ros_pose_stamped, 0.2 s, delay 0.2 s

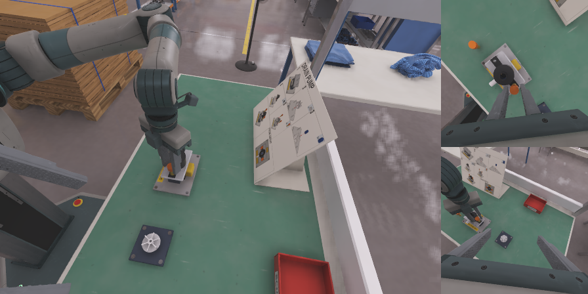R 527 -128 319, 54 25 -80, 42 -91 0, 128. L 557 135 105, 0 0 -100, 88 -47 0, 32. Base. Camera 714 -188 590, -4 66 -75, 98 16 8
right_pose: {position: {x: 0.5273, y: -0.1277, z: 0.3185}, orientation: {x: -0.927, y: -0.206, z: -0.305, w: 0.069}}
right_gripper: {position: 0.1280}
left_pose: {position: {x: 0.5565, y: 0.1350, z: 0.1045}, orientation: {x: -0.858, y: -0.514, z: -0.002, w: 0.000}}
left_gripper: {position: 0.0325}
base: {forward: 0.0000, left: 0.0000, turn_left: 0.000}

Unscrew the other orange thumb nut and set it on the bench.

right_pose: {position: {x: 0.5273, y: -0.1276, z: 0.3185}, orientation: {x: -0.927, y: -0.206, z: -0.305, w: 0.069}}
left_pose: {position: {x: 0.5560, y: 0.1353, z: 0.1043}, orientation: {x: -0.999, y: -0.034, z: 0.000, w: 0.001}}
